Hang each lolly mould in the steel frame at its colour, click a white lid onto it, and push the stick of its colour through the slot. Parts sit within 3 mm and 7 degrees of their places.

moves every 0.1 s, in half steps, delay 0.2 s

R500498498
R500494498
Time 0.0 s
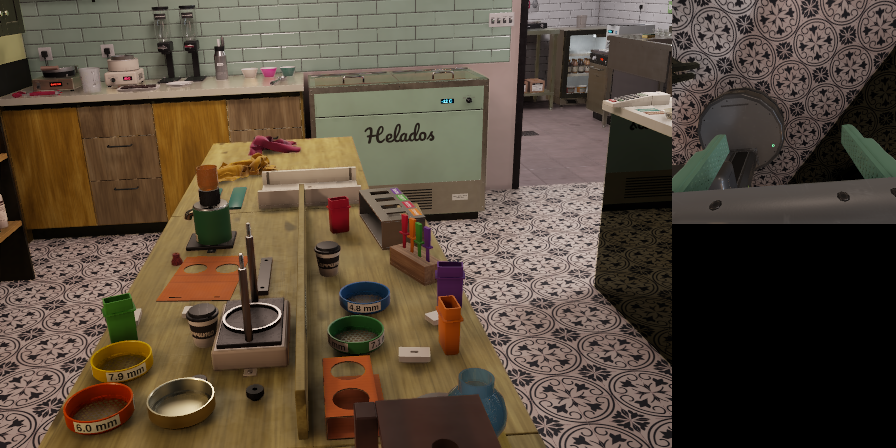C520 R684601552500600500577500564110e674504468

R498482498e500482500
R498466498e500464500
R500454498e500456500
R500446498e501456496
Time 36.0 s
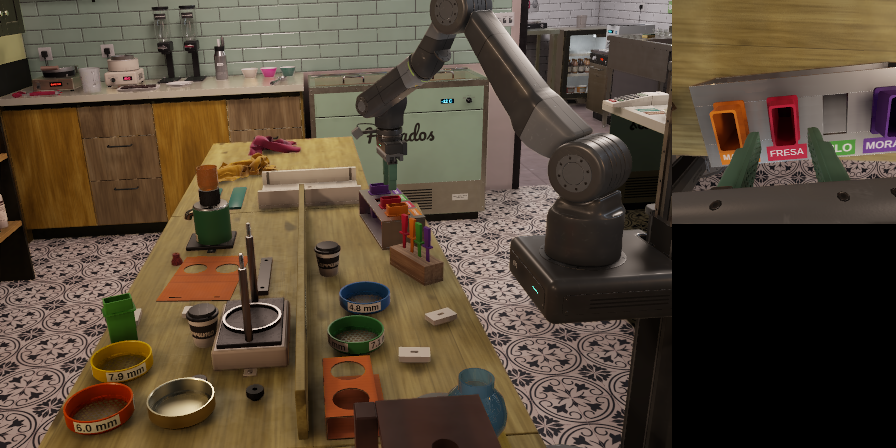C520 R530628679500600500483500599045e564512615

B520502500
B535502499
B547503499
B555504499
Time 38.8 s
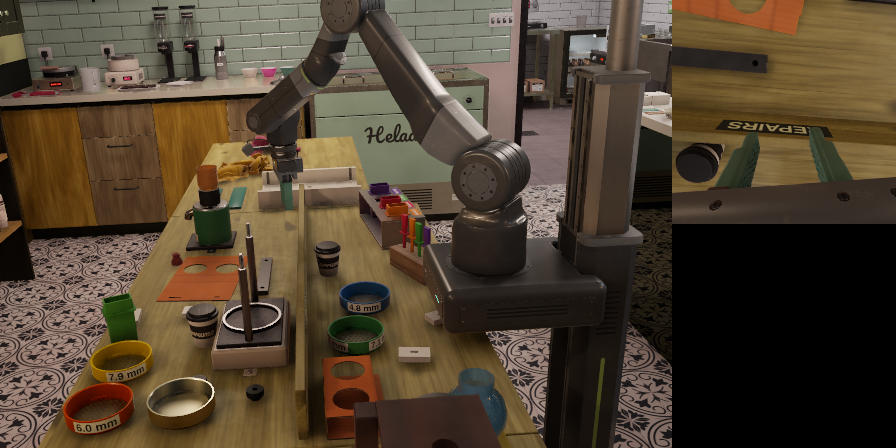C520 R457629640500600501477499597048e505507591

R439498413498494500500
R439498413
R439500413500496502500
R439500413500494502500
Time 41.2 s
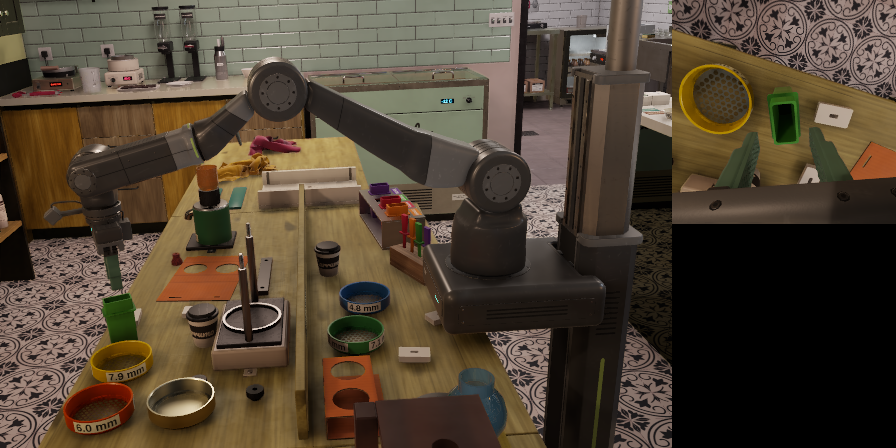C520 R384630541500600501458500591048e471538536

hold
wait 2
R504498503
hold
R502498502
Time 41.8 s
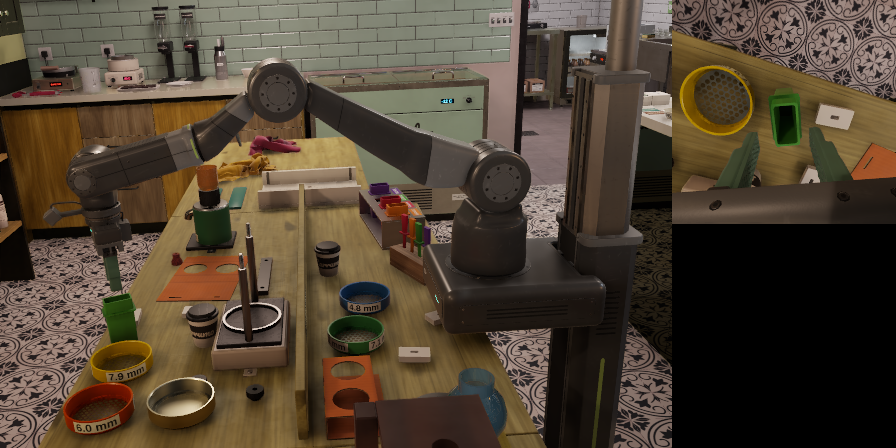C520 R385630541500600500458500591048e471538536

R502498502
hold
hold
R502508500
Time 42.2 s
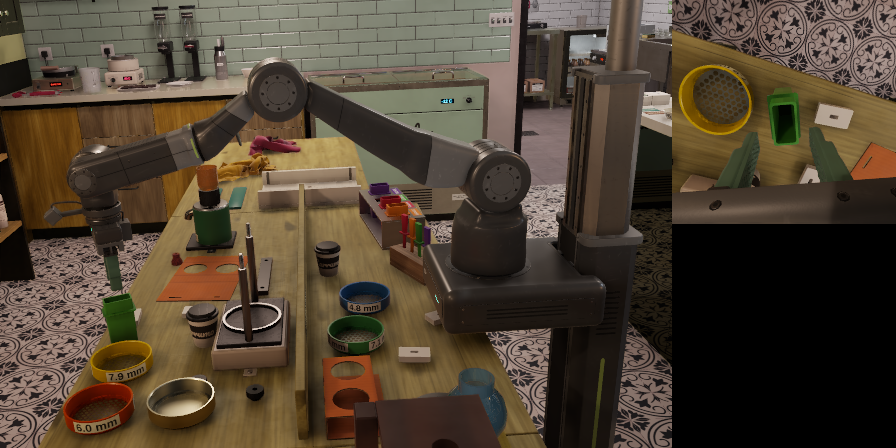C520 R385630541500600500458500591048e471538536

R500522500
R500536500
R500542500498500502500
R502538500
R502528502
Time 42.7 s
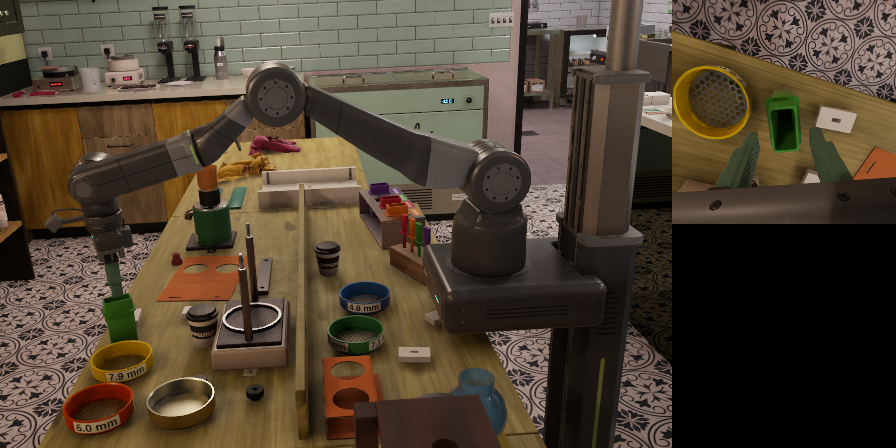C520 R384636541500600500458500591048e470542536

R502512500
R502502500
hold
R502498500500500500476
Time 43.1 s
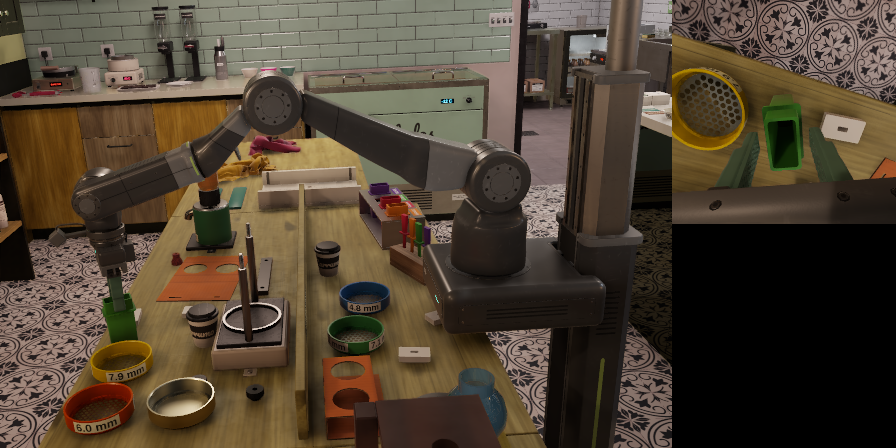C520 R384641541500600499458500591048e469544536

hold
hold
hold
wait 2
R502490500
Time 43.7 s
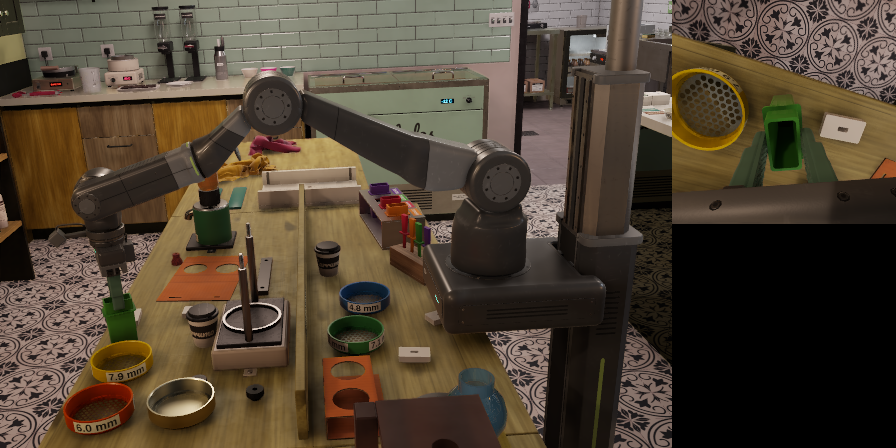C520 R384641541500600499458500591029e469544536

R502478500
R504454503
R505426505
R511404511500502500500
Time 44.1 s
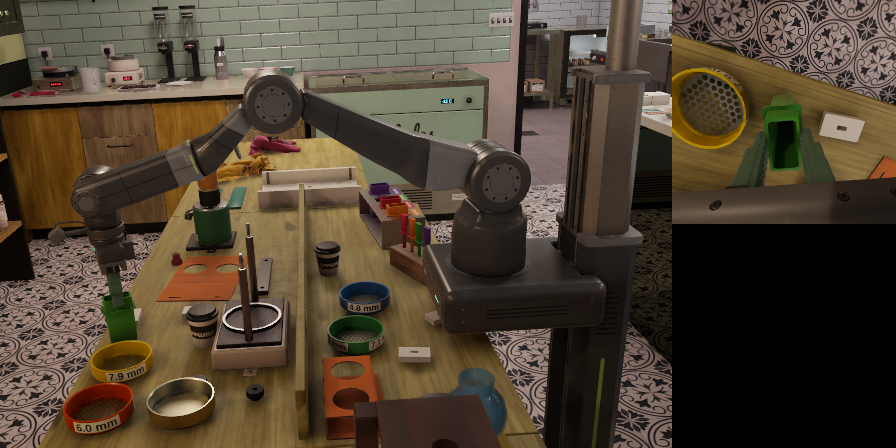C520 R384638541500600499458500591029e470541536

R521396521
R535408537500504500500
R551432553
R566460567500504498500
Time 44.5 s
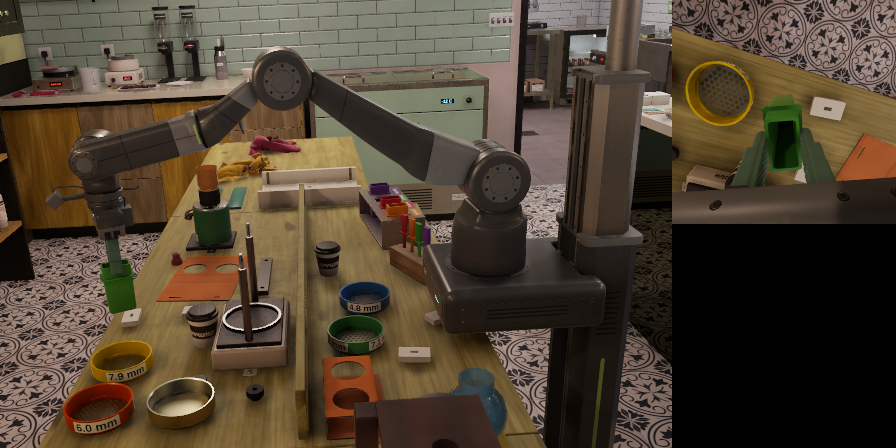C520 R388616546499600500459500591029e477528539

R573482576500504498500
R578494583500504500500
R580496583502504500500
R580496581502504500500
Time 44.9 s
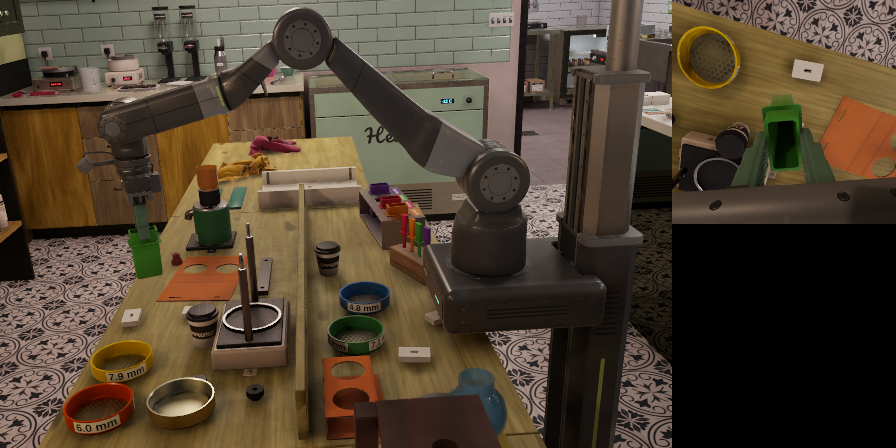C520 R401611560500600499461501592029e487513548

R578496581500504500500
R578496583500504500500
R578496581500504498500
R578496581500504498500
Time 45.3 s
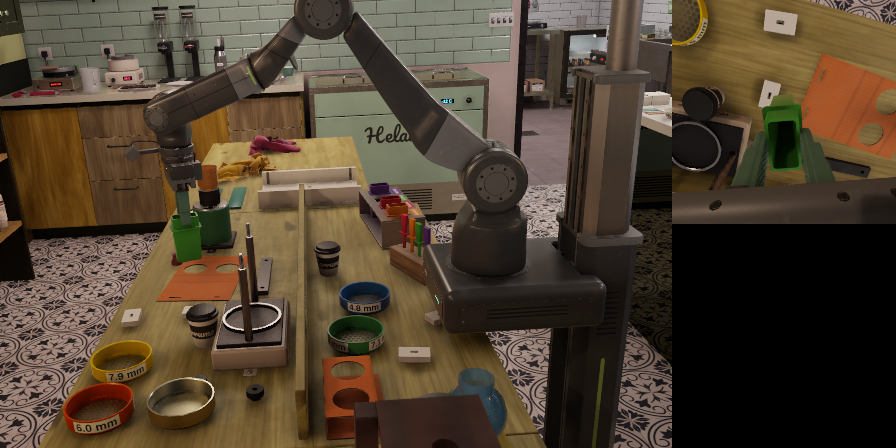C520 R418610578499600499464500593029e497504556

R578496581500504500500
R578496581502504500500
R578496581502504500500
R578496581500504498500
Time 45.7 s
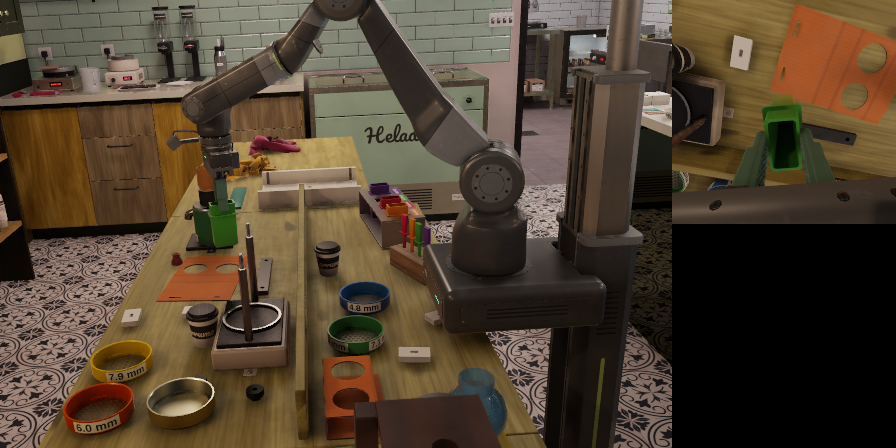C520 R435610596499600499467500594029e506498565

R578496581500504498500
R578496581502504500500
R578496579502504500500
R578496579500504498500
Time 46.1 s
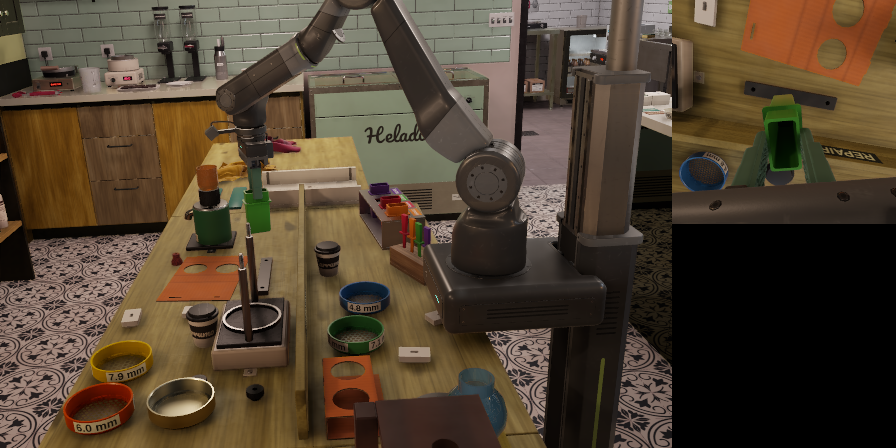C520 R454609617499600500470500596029e514494573

R578496581500504498500
R578496581500504500500
R578496579502504500500
R578496579502504500500
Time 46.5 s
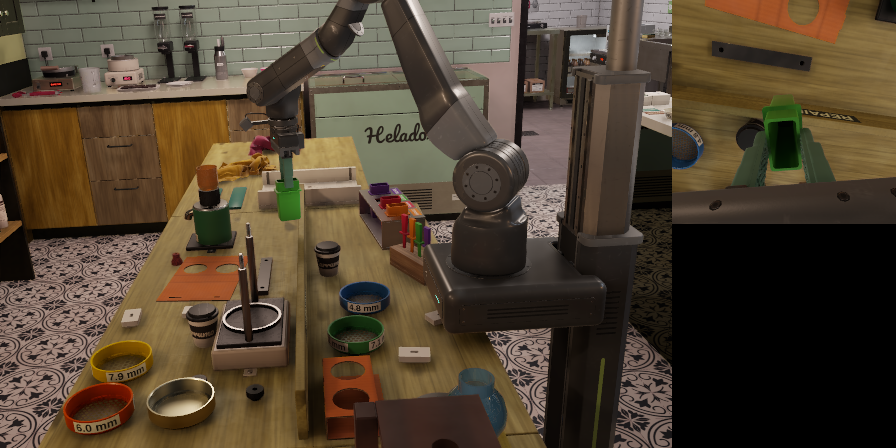C520 R471609635499600499473501596029e521493581

R578496579500504500500
R578496581500504498500
R578496581502504498500
R576496579502504500500
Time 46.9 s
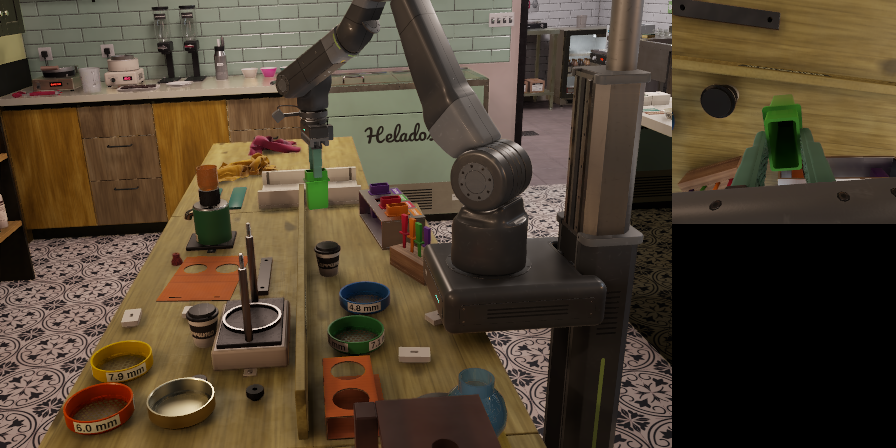C520 R488609653500600499476501597029e527494591

R578496579500504500500
R578496579500504500500
R578496581502504500500
R576498579502504498500
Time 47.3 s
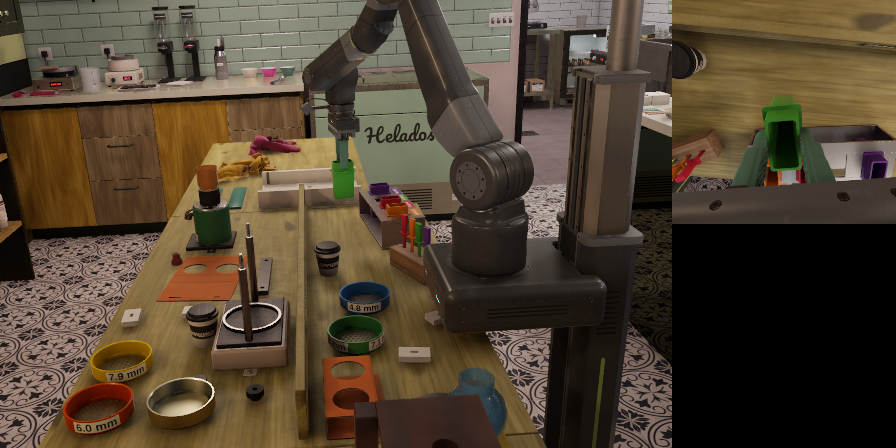C520 R502608669499600499479501598029e533496601

R576504579500504498500
R573514574500504500500
R566528567
R546534548
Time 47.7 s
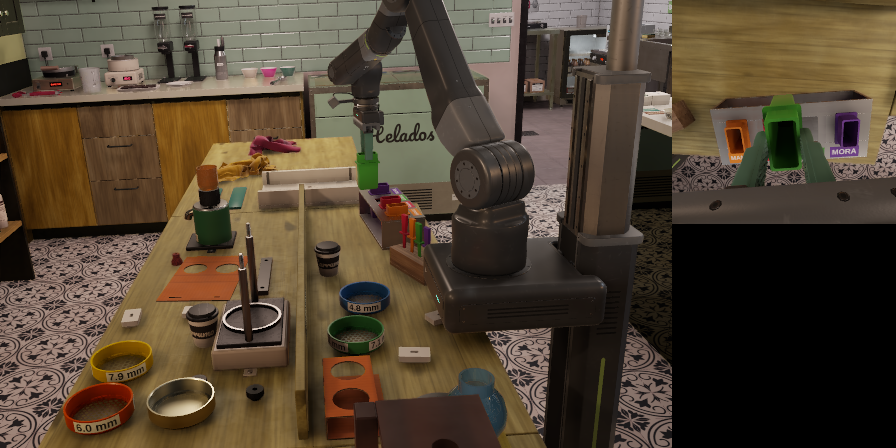C520 R519609687500600499482501598029e539502612

R523532523
R509522505
hold
R500500498
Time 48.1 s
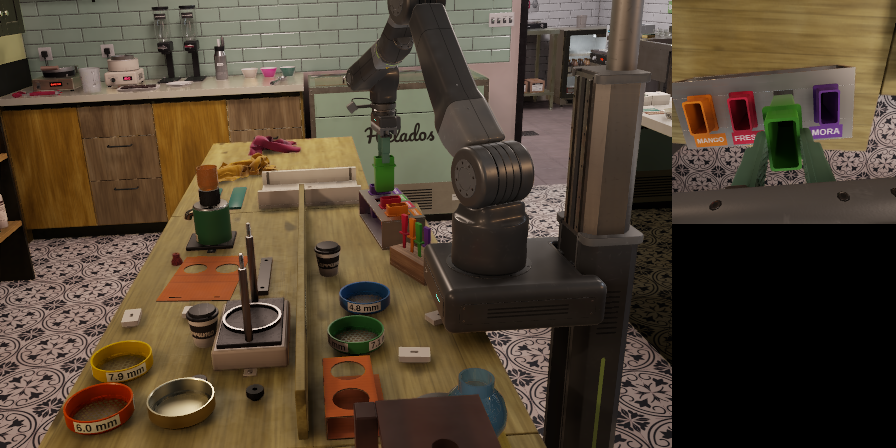C520 R527616696499600499482501598029e541507619

hold
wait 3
R499498496
hold
R499498496
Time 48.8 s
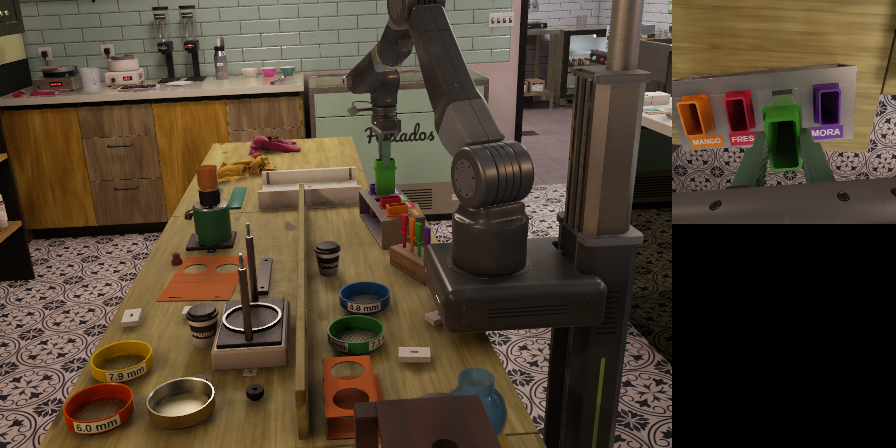C520 R527616696499600499482500598029e541507619

hold
hold
R500508498
R500516498
R500522498500502500500
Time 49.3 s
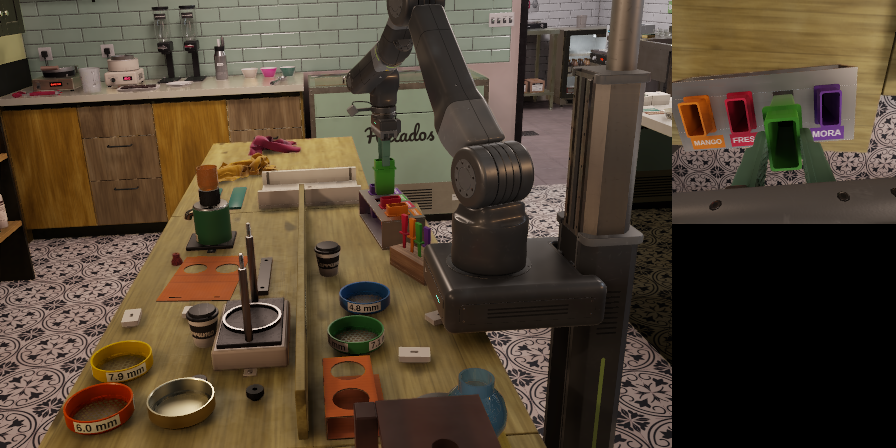C520 R527617695499600500482500598029e540507619

R500524498
R500530498
R500536498
R500544498
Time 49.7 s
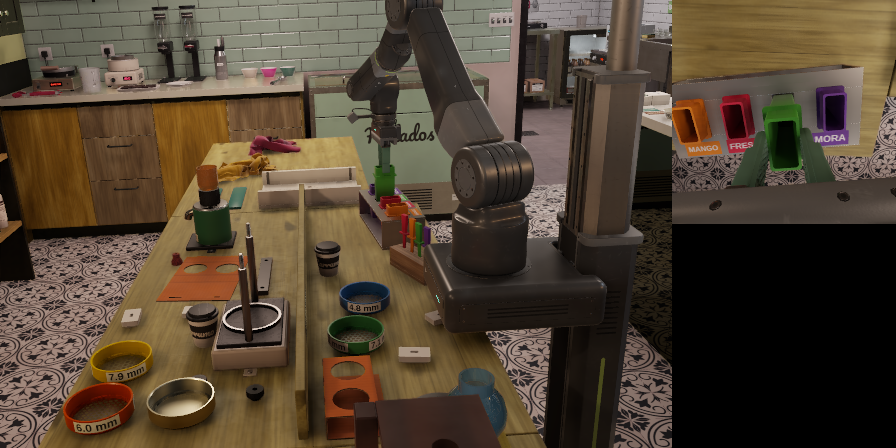C520 R527623695499600499483501599029e539510621

R500550498
R500550498
R500546498
R500532498
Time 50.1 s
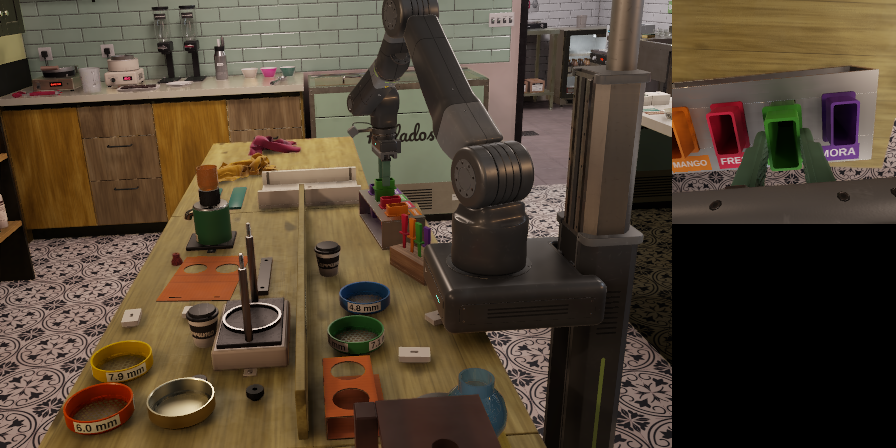C520 R527634695499600499483501599029e538515626

R500522498500500500516
hold
R500502498
hold
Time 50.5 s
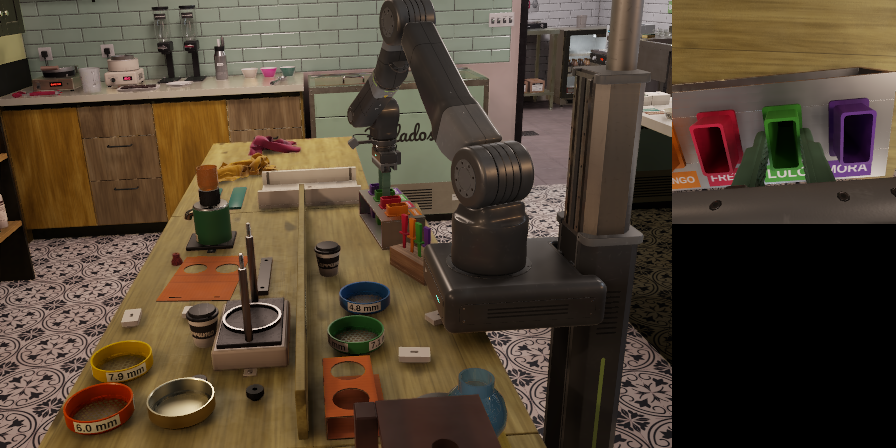C520 R527639695499600499483501599029e537518628

hold
hold
hold
hold
hold
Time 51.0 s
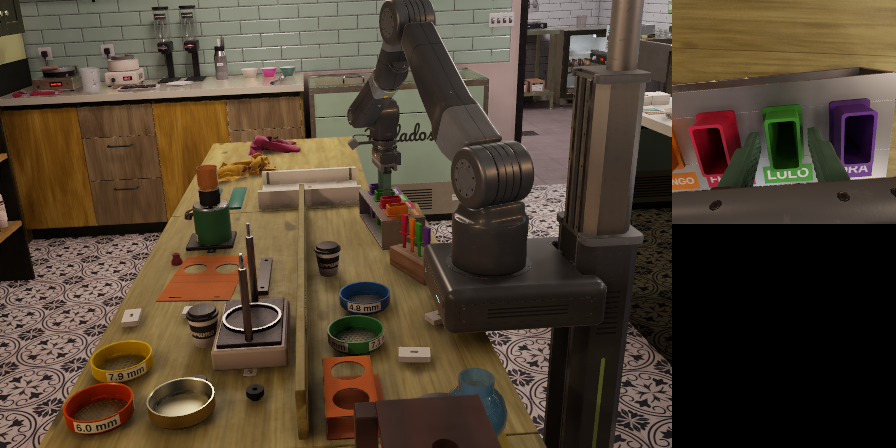C520 R527639695499600499483501599045e537518628

hold
R500484498
R499472496502500500507
R493468491
R484472482500498500500
R462482465500494500500
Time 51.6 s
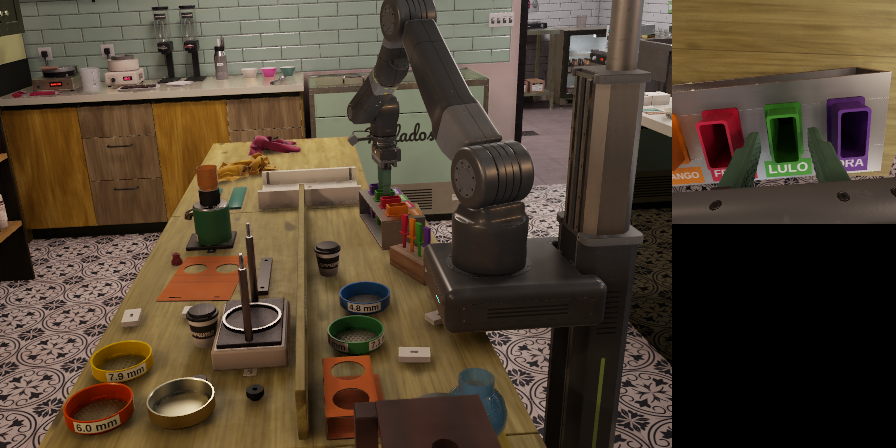C520 R526635695499600500483500599045e537515625

R441488446500490500500
R427492430500484500500
R419494425500478500500
R418498422500476500500
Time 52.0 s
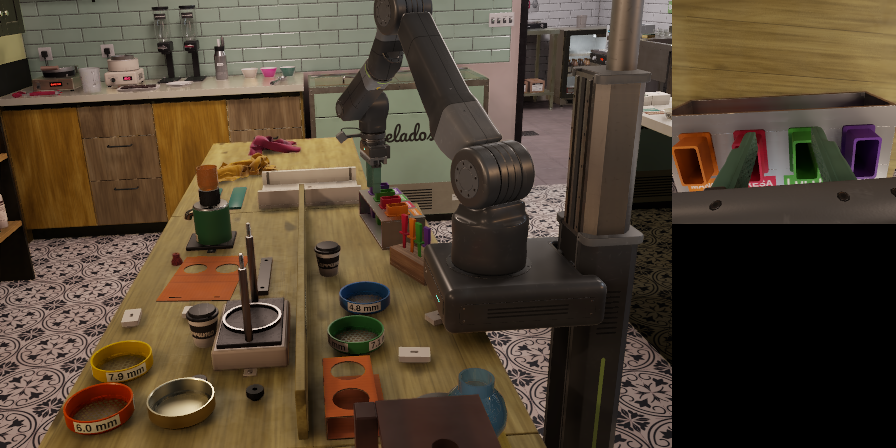C520 R513632682499600500473500596052e532510618

R419500425500476500500
R419500423500474500500
R419498423500474502500
R419496425500474502500
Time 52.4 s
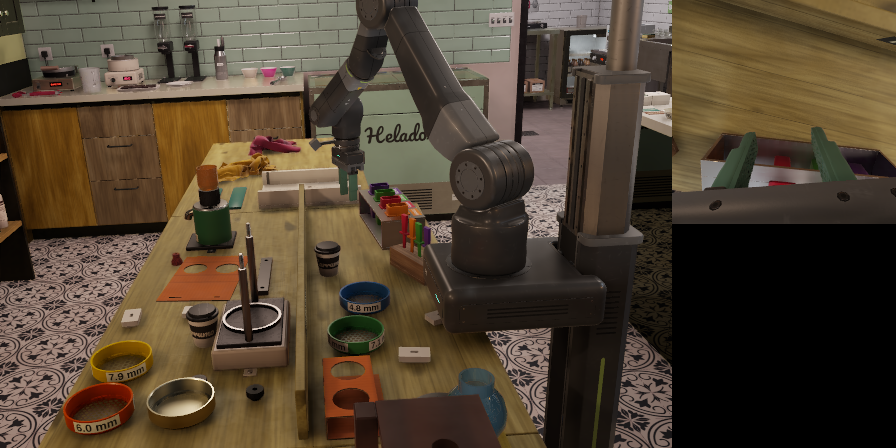C520 R497632667500600500458500591052e522507608

R419498425498474500500
R419500423498476500500
R419500423500476502500
R419498423500474502500
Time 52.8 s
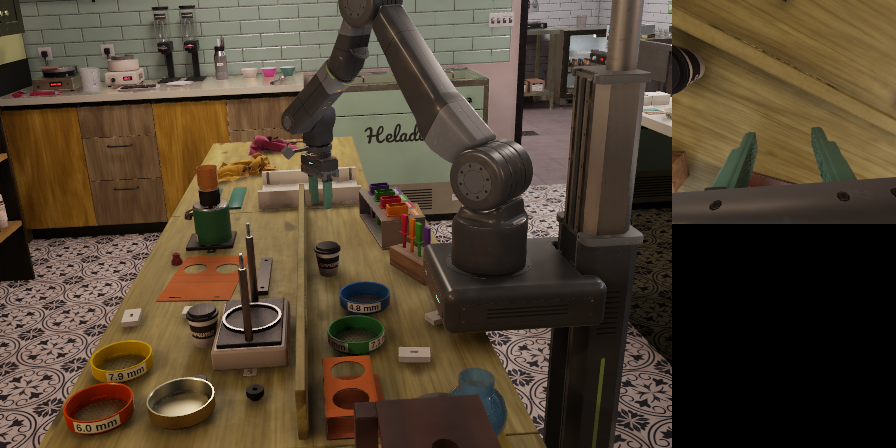C520 R476632649500600500439500579052e513505598

R419498425500474500500
R419498425500474500500
R419498425500474502500
R421498423500474502500
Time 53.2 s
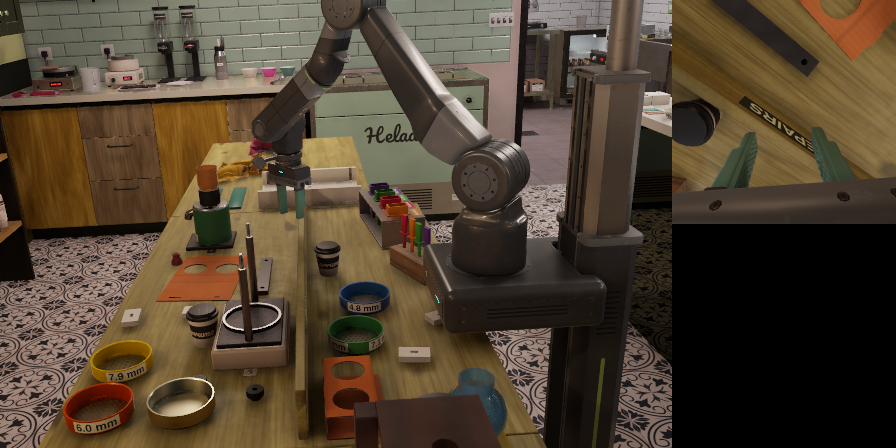C520 R460632634500600500426500568052e505506588

R419498423500476500500
R419498425500476500500
R419498425500474502500
R421498423500474502500
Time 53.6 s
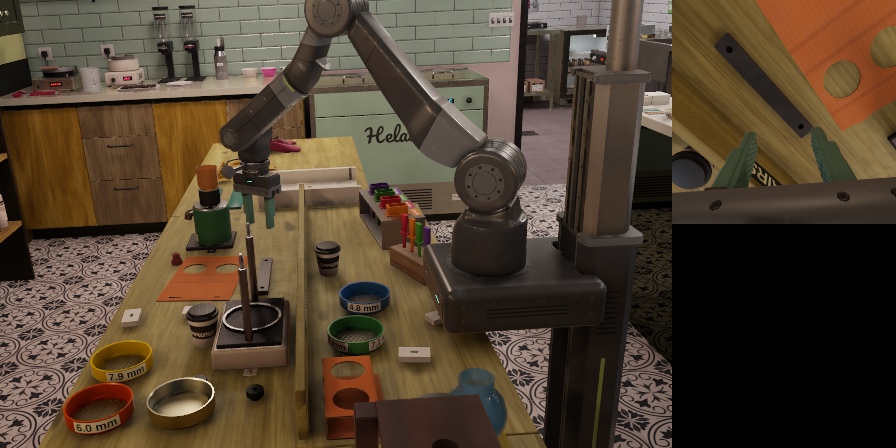C520 R442632618500600500415500552052e497509578

R421498423500474500500
R419498425500474500500
R419498425498476502500
R421498425498476502500
